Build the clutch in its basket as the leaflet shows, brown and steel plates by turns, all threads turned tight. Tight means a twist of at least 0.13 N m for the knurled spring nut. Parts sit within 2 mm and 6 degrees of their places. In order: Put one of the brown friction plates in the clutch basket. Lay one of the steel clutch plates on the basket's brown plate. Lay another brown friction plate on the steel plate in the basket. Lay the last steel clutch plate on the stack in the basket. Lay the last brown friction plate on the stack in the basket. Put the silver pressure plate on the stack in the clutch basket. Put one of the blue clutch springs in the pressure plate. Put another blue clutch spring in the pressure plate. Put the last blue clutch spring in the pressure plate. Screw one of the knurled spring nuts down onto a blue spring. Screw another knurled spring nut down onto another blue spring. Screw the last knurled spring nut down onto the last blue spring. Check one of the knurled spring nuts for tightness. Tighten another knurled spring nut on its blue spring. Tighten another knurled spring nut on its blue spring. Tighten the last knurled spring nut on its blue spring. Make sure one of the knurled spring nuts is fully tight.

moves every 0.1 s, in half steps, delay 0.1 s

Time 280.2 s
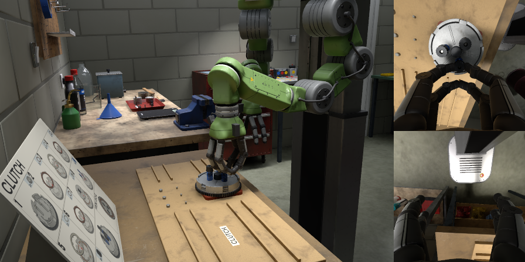C514 R550590574500600500537500407126t518426647i518574647m482574647r482426647e575550643 L518581468501600500590500544012t520514646i518486646m482495643r482504643e584540501

Li501540474
Li501540474
Li502540474
Li502540474
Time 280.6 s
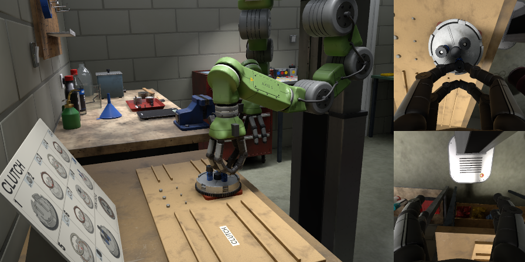C514 R550590574500600500537500407126t518426647i518574647m482574647r482426647e575550643 L518581468501600500590500544012t520514646i518486646m482495643r482504643e584540501

Li502540474
Li502540474
Li502540474
Li502540474
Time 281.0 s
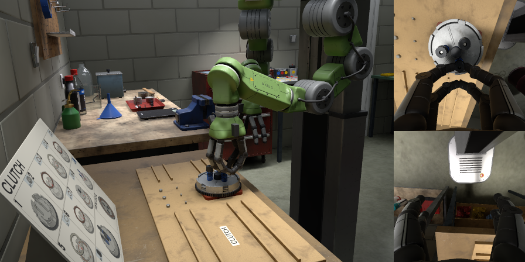C514 R550590574500600500537500407126t518426647i518574647m482574647r482426647e575550643 L518581468500600500590500543012t520514646i518486646m482495643r482504643e584540501

Li502540474
Li502540474
Li503540474
Li503540474
